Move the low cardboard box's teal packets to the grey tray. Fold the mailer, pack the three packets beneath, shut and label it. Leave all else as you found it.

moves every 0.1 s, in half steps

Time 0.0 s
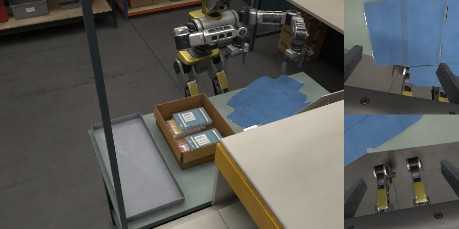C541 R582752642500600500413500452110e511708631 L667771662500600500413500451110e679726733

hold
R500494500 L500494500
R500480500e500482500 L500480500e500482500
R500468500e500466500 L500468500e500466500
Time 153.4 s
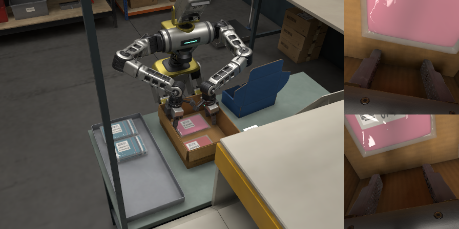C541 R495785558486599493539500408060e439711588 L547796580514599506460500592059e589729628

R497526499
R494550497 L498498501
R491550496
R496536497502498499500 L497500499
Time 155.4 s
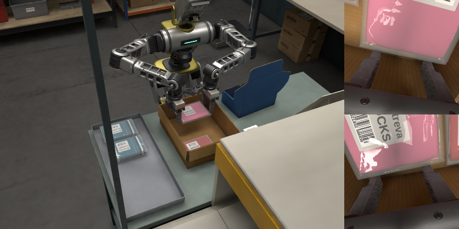C541 R501771560502600501543500410060e435708590 L541771579498600499457500590059e593719630

R506446503 L493446499
L493480499
R505498502
hold
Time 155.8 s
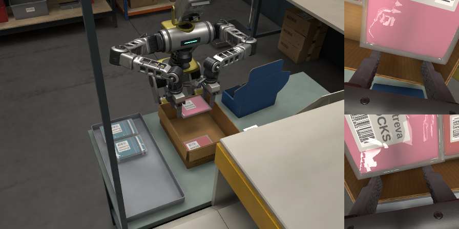C541 R501764560502600501543500410060e435706591 L540764579498600499457500590059e592716631

R509498509 L498498505
R535498536 L525500534499500503500
R566498565499498498500 L552500565499498503500
R584498575499496498500e553480488 L572498577
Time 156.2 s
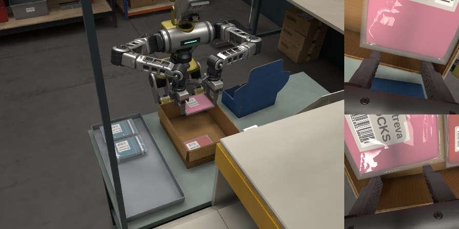C541 R508764567502600501544500410060e438705590 L547764586498600498456501590059e602716635

R589500571e566476488 L578498572
R595500561502498499500 L584500562501498502500
R601498556 L590500555e575502569
R604498552501498497500 L594500550e568500575
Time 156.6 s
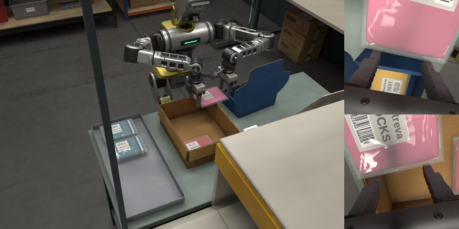C541 R527764580502600501545500411060e455701587 L566764600498600498455500589060e620717649

R603498550 L593498549501500502500
R604500552501498497500 L591498549
R604500552e601496513 L594500550500498500500
R604500552501498497500e601496522 L594500550
